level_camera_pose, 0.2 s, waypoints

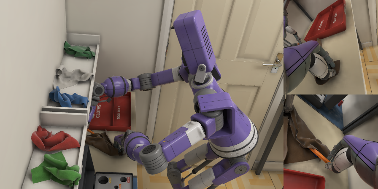R -187 1250 1359, -16 98 8, -26 3 -96, 6, tips 17 37 124, 21 60 125, 4 57 125, -13 52 122. L 19 1290 1240, -1 100 0, 49 1 -87, 5, tips 14 -35 124, 21 -54 125, 4 -56 125, -13 -51 122. Base. Camera 1305, 6 59 80, 100 -9 0
R453813590484598508474503404006t500500500i500500500m500500500r500500500 L505822560499600500549501413005t500500500i500500500m500500500r500500500 B500500500

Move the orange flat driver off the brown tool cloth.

R453813590484598508474503404000t498518493i500488496m500492497 L507824559500600499550499413006t501501500i499499500m500499500
